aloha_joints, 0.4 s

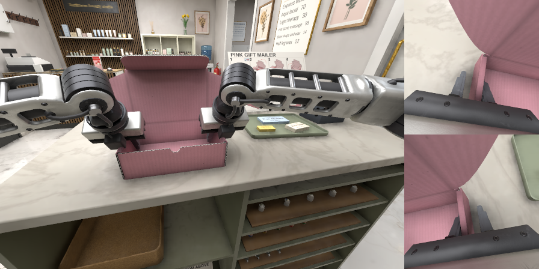R joints 109 40 -93 108 -107 80 -111, 524 -140 905, 58 0 -81, 1 -100 0, 27. L joints 103 34 -87 105 -110 86 -108, 525 103 905, 59 -1 -81, 0 -100 1, 26. Torso joints 218. Base. Head -12 27. Camera 129 -18 1121, 87 -18 -45, -20 -98 0
[1.805, 0.588, -1.514, 1.840, -1.925, 1.497, -1.886, 0.24, 1.904, 0.702, -1.631, 1.886, -1.861, 1.405, -1.931, 0.24, 0.218, 0.000, 0.000, 0.000, -0.202, 0.468]

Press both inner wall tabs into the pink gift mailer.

[1.801, 0.593, -1.517, 1.840, -1.935, 1.490, -1.888, 0.23, 1.900, 0.705, -1.635, 1.884, -1.869, 1.400, -1.933, 0.23, 0.218, 0.003, 0.000, 0.000, -0.202, 0.468]
